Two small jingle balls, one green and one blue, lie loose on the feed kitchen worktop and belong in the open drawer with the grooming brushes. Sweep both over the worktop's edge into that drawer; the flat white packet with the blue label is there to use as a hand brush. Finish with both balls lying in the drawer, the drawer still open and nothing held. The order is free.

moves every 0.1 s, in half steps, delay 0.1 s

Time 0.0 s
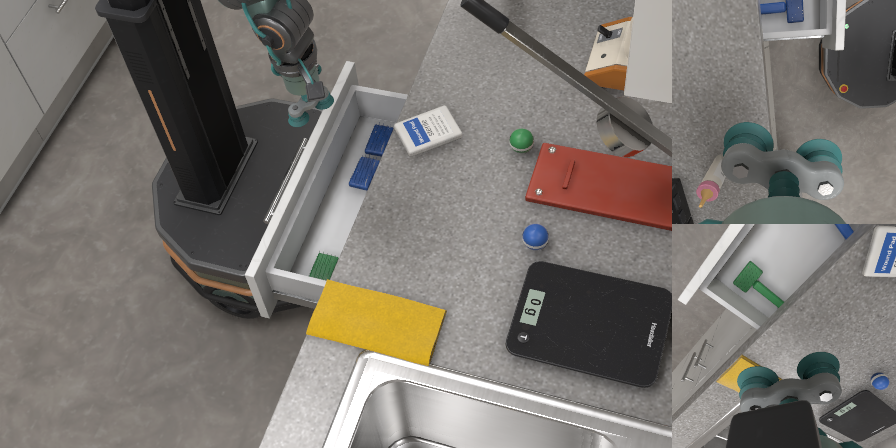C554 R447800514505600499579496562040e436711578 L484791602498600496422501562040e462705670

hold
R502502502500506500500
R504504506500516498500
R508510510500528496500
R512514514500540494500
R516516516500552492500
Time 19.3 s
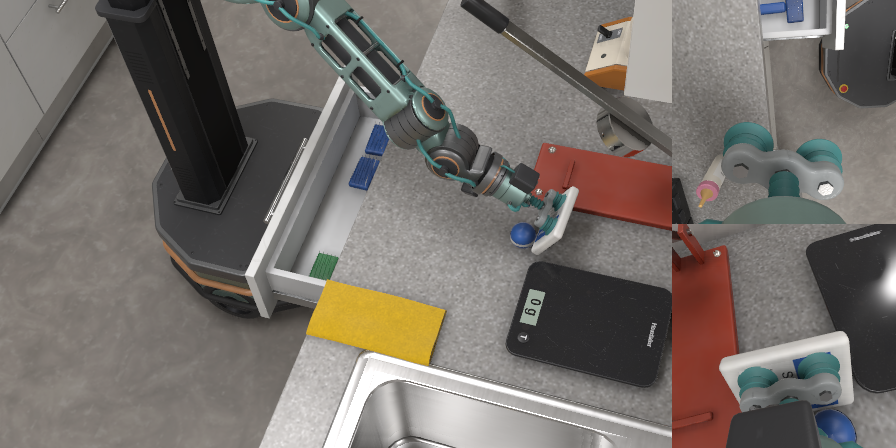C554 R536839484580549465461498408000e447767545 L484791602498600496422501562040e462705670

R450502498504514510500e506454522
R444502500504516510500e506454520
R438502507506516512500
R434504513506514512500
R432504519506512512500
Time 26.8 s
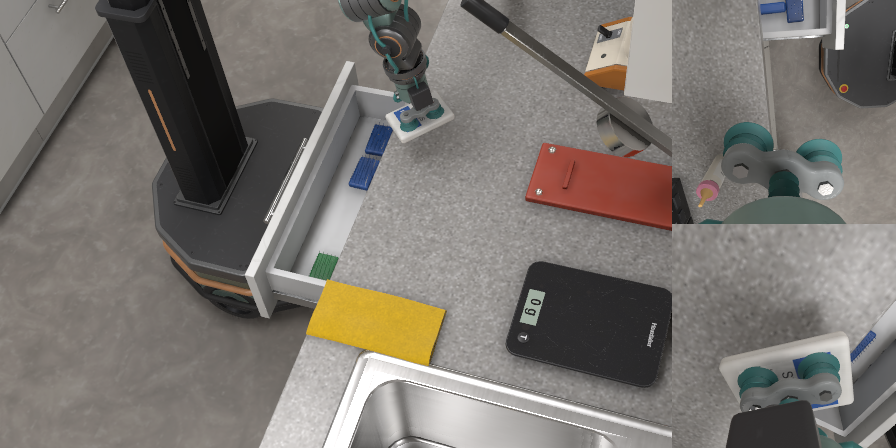C554 R488840540512599490408508462000e444724569 L484791602498600496422501562040e462705670

R510544500510502520500
R506532498506502512500
R502524498502500506500
R500520500500500502530
R500514500
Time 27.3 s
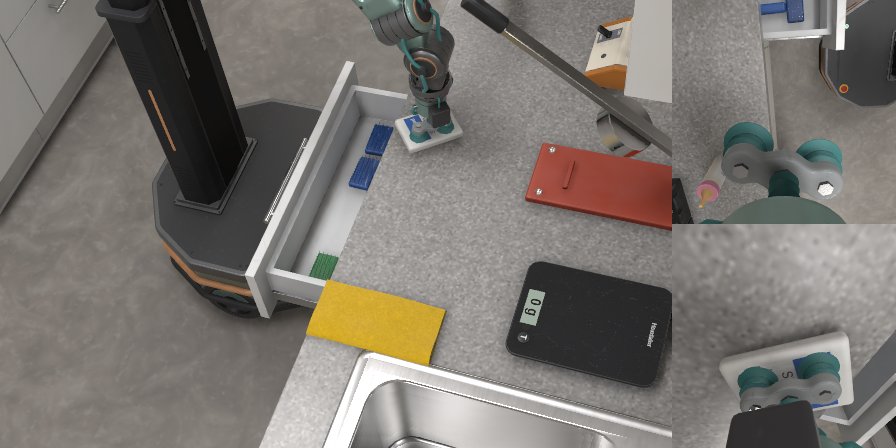C554 R491850540495600498406495465000e449736565 L484791602498600496422501562040e462705670

R500512500
R500512500
hold
hold
hold
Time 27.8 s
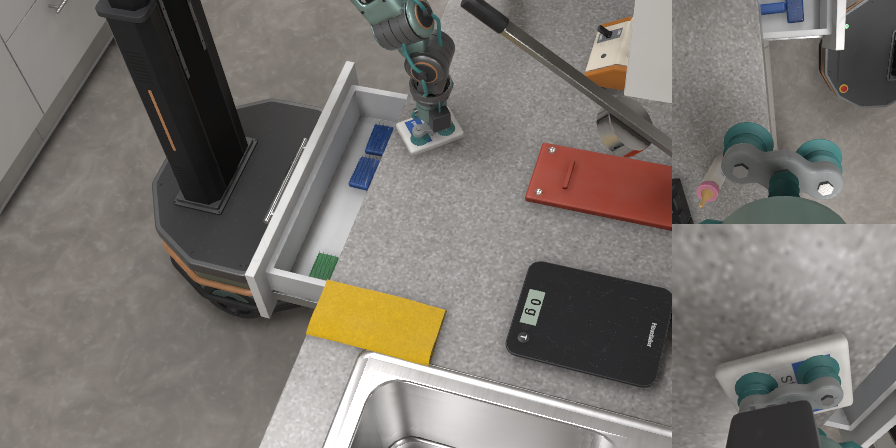C554 R491852540495600498406495465040e449737565 L484791602498600496422501562040e462705670

hold
hold
hold
hold
R498486500498500494500
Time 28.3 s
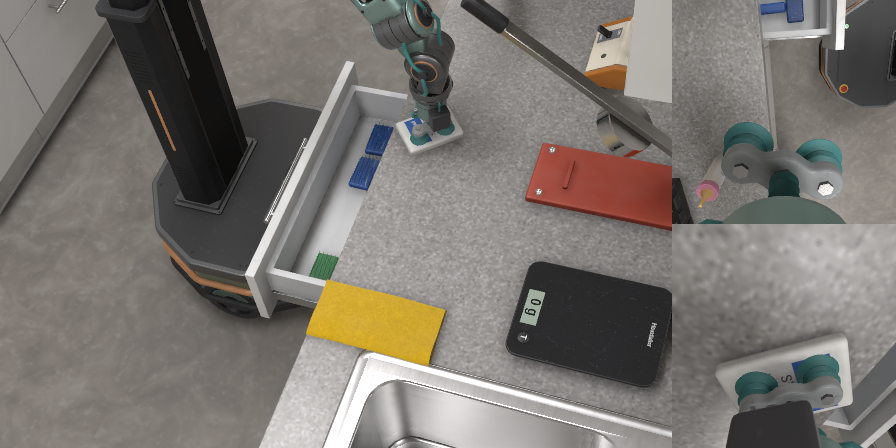C554 R491852540495600498406495465040e449737565 L484791602498600496422501562040e462705670

R496468502496500486500
R488448506494500476500e474436518
R478436510492498468500e464420524
R464432516490498464500e458416528
R454436520488500464500
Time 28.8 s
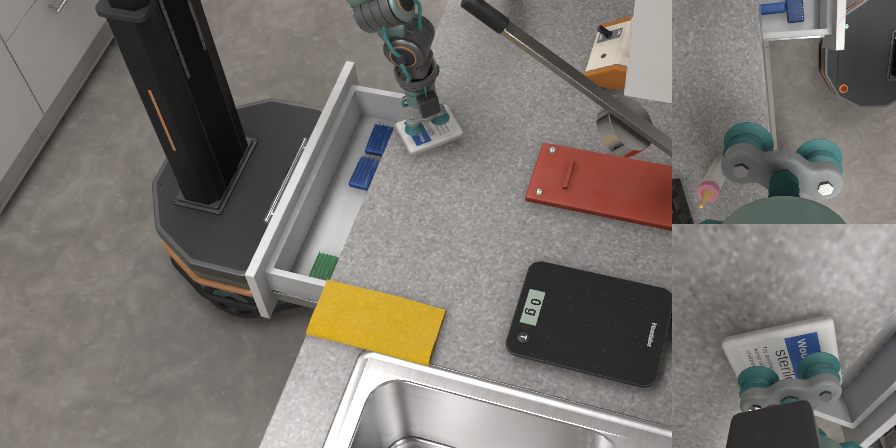C554 R488843541511599494407508465040e444726568 L484791602498600496422501562040e462705670

R446444522486500464500
R444448522486500464500
R444450524486500464500
R448452522486500468500
R460462518490500474500
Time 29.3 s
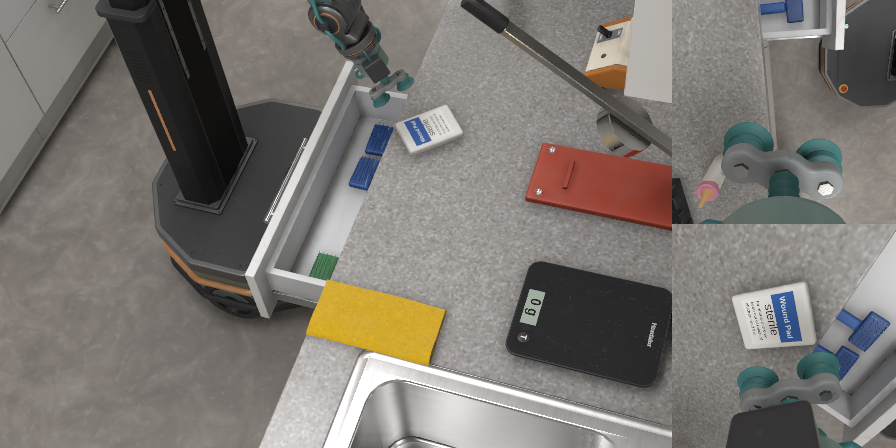C554 R475828547543589483414534462040e433708575 L484791602498600496422501562040e462705670

R474474512494500482500
R488488506496500490500
hold
hold
hold
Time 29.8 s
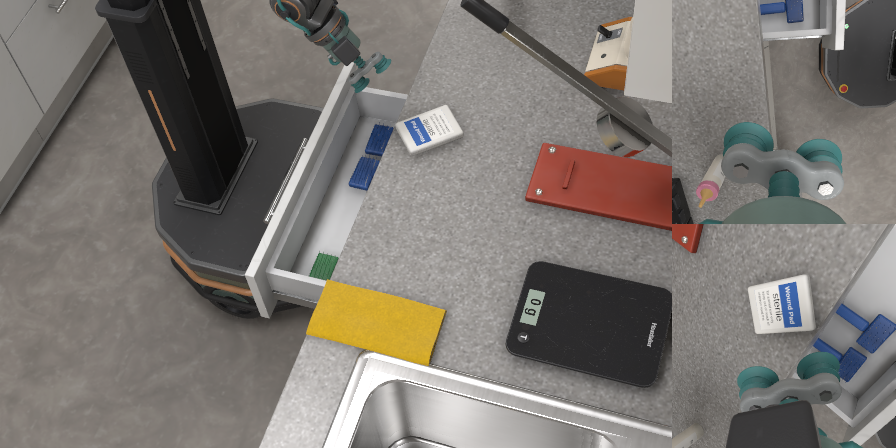C554 R469822549555581477420543460040e428703578 L484791602498600496422501562040e462705670

R498500500
hold
hold
hold
hold
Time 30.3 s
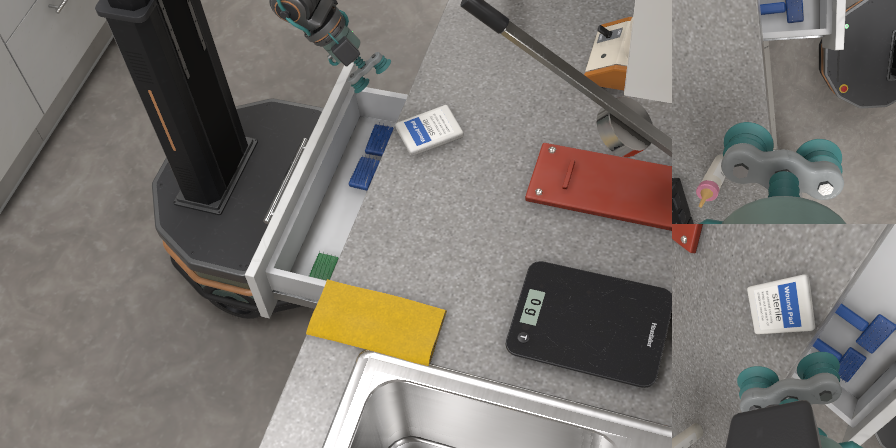C554 R468822549555581477419543460040e428703578 L484791602498600496422501562040e462705670

hold
R500500500
hold
hold
hold
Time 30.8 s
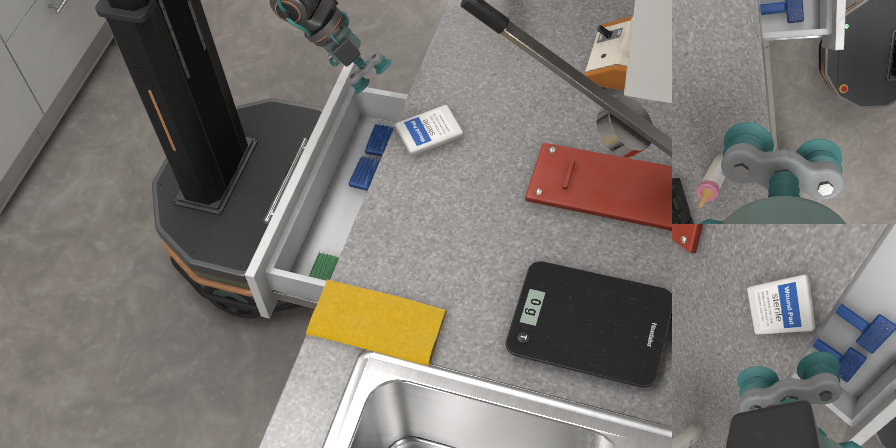C554 R469822549555581477419543460040e428703578 L484791602498600496422501562040e462705670

done
